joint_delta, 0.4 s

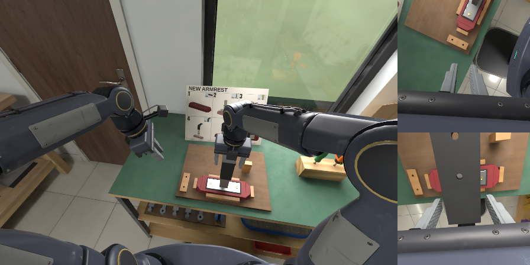R joints -45 25 -23 102 -9 62 34, 409 -79 206, 0 1 -100, -10 -99 -1, 76. L joints 32 3 46 108 -6 66 -61, 379 155 282, 8 -30 -95, -97 -25 0, 21. Torso joints 502. Base. Camera 53 6 718, 70 4 -71, 6 -100 0

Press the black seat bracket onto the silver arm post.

R472430503427484645506500 B500500500
